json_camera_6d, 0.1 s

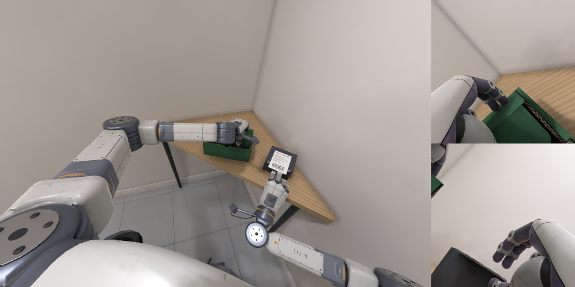R 237 142 583, 49 -28 82, 21 -88 -42, 19, tips 15 30 124, 24 64 125, 7 64 126, -10 40 66, -22 39 59. L 128 -36 695, 19 44 88, -44 84 -32, 73, tips 17 -1 124, 24 -88 125, 6 -88 125, -10 -41 65, -22 -39 59. Base. Head 22 45. Camera 592, 0 -71 -71
{"right": {"position": [0.237, 0.142, 0.583], "rotation": [-0.844, -0.381, 0.377, 0.209, -0.882, -0.421], "gripper": 0.019, "thumb": [0.015, 0.030, 0.124], "index": [0.024, 0.064, 0.125], "middle": [0.007, 0.064, 0.126], "ring": [-0.010, 0.040, 0.066], "little": [-0.022, 0.039, 0.059]}, "left": {"position": [0.128, -0.036, 0.695], "rotation": [0.878, 0.327, -0.349, -0.440, 0.838, -0.322], "gripper": 0.073, "thumb": [0.017, -0.001, 0.124], "index": [0.024, -0.088, 0.125], "middle": [0.006, -0.088, 0.125], "ring": [-0.010, -0.041, 0.065], "little": [-0.022, -0.039, 0.059]}, "base": [0.000, 0.000, 0.000], "head": [0.383, 0.787]}

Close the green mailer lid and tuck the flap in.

{"right": {"position": [0.236, 0.142, 0.583], "rotation": [-0.844, -0.382, 0.376, 0.212, -0.882, -0.421], "gripper": 0.026, "thumb": [0.015, 0.025, 0.124], "index": [0.024, 0.068, 0.125], "middle": [0.007, 0.068, 0.126], "ring": [-0.010, 0.040, 0.065], "little": [-0.021, 0.039, 0.060]}, "left": {"position": [0.127, -0.035, 0.695], "rotation": [0.874, 0.323, -0.363, -0.447, 0.827, -0.341], "gripper": 0.070, "thumb": [0.016, -0.002, 0.124], "index": [0.024, -0.087, 0.125], "middle": [0.006, -0.088, 0.125], "ring": [-0.010, -0.041, 0.064], "little": [-0.022, -0.039, 0.059]}, "base": [0.000, 0.000, 0.000], "head": [0.383, 0.787]}
